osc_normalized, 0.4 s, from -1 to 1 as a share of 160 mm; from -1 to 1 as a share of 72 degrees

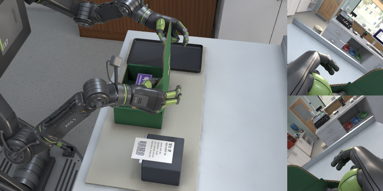R 626 -120 201, 44 84 -30, 88 -48 -6, 47, tips 14 15 125, 24 77 125, 6 77 125, -10 40 66, -22 39 59. L 627 104 198, 43 -85 -30, -88 -47 7, 46, tips 15 -16 124, 23 -77 125, 7 -76 125, -10 -40 66, -21 -39 59. Base. Camera 676 -918 925, -11 71 -69, 99 16 1

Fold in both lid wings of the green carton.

[-0.046, -0.013, 0.004, -0.003, 0.000, -0.206, 0.08, 0.003, 0.008, 0.000, 0.000, 0.000, 0.000, 0.000, 0.000, 0.000, 0.000, 0.000, 0.000, 0.006, -0.003, 0.000, -0.044, 0.017, -0.005, 0.003, 0.002, 0.216, 0.09, -0.003, -0.006, 0.006, 0.000, 0.000, 0.000, 0.000, 0.000, 0.000, 0.000, 0.000, 0.000, 0.000, 0.000, 0.000, 0.000, 0.000, 0.000]
